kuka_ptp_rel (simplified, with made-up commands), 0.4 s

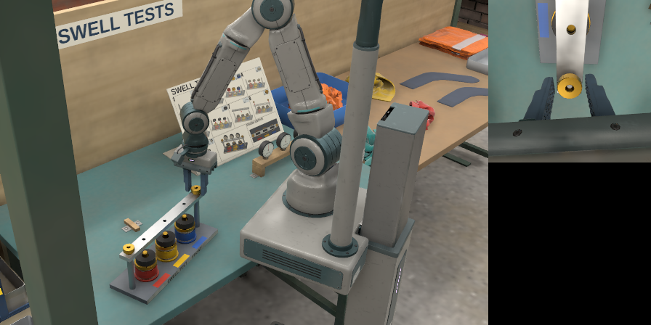R joints 9 17 32 139 -20 28 -56, 367 107 988, 0 0 -100, 100 9 0, 37. Torso joints 602. Base. Camera -413 1325 1967, 39 -76 -53, -88 -47 2

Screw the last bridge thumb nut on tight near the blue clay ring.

PTP_REL {A1 9.15, A2 2.40, A3 10.45, A4 -0.04, A5 -7.73, A6 1.68, A7 -35.77}
GRIP(16.7)
